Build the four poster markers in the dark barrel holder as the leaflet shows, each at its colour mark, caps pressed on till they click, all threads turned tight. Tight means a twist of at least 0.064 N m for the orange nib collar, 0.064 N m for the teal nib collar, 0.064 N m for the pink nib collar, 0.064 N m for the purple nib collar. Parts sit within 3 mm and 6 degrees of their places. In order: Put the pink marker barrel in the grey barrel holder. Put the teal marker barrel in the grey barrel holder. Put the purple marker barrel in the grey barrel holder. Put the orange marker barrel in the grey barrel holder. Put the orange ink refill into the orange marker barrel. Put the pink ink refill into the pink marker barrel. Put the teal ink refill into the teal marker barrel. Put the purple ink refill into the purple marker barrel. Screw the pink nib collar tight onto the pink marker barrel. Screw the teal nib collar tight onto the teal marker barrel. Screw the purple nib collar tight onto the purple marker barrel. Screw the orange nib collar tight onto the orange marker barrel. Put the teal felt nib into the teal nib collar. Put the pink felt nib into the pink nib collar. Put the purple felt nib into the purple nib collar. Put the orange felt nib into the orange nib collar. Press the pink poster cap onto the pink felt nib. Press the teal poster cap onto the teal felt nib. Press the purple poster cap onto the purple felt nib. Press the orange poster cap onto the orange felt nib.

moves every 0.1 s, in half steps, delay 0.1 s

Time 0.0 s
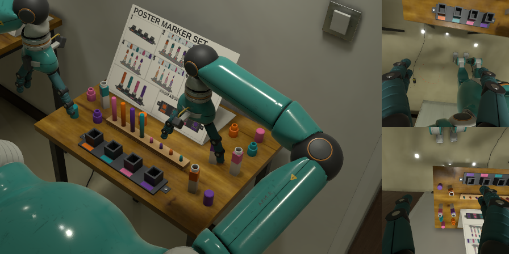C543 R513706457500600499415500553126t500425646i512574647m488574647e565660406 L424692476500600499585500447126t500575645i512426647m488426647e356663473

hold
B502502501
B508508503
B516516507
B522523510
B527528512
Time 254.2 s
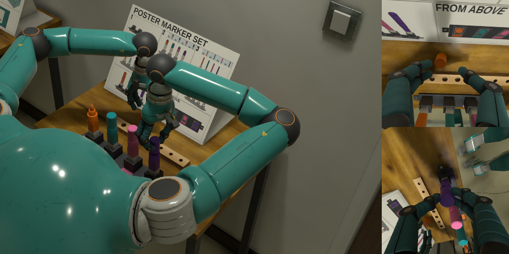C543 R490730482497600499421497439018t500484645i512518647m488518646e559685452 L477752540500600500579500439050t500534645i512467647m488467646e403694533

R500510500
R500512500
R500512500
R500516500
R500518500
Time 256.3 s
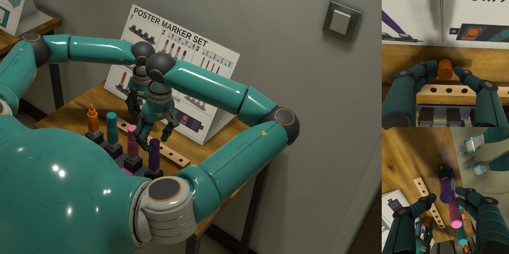C543 R490728482497600499421497439043t500470646i512530647m488530646e558684452 L476761543500600500579500439030t500525645i512478647m488477646e402698532

R566444475501500499500e542446434 Lt500496500i500505500m500505500e500500500
R601454462500500497500e560456402 Lt500496500i500505500m500505500
R614462455500500497500e561478389 Lt500501500i500505500m500499500
R613468456500500497500e550492392 Lt500492497i500507497m500506497
R606476461499500496500e540492393 Lt500481492i500513494m500514494
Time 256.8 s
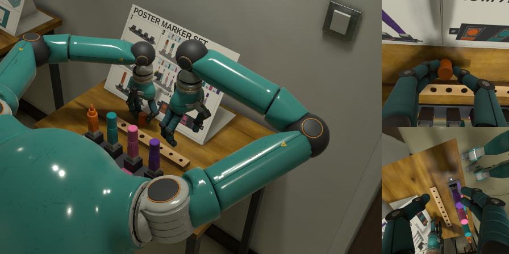C543 R511714474498600500421499439060t500461645i512538647m488537646e570674432 L476761542500600500579500439022t500522646i512483647m488482647e402698532

R597486464499500496500 Lt500479492i500513494m500515495
R575498472 Lt500483493i500512495m500512496
R551508480 Lm500513496
R525508491
hold
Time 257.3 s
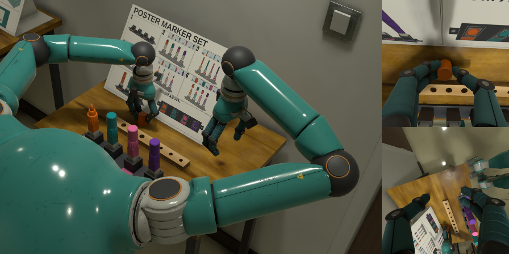C543 R534711465500600500421500439060t500461645i512538647m488537646e578673408 L476761542500600500579500439018t500519644i512484646m488483646e402698532

hold
hold
L496472496
L489442489
L471420475501500501500
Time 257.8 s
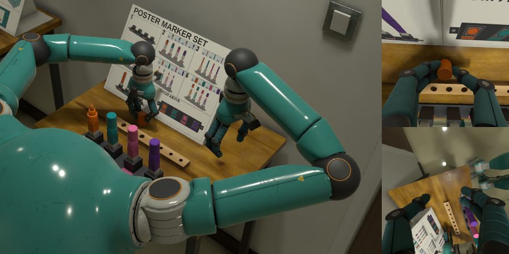C543 R535712465500600500421500439060t500461645i512538647m488537646e578673408 L475759542500600500579500439018t500519644i512484646m488483646e402697533

L453408462
L441406454t500482493i500513495m500515495
L436406451497500503500t500480491i500515494m500517493
L433410451499500504500t500478490i500517493m500519492
L432416450t500477489i500518492
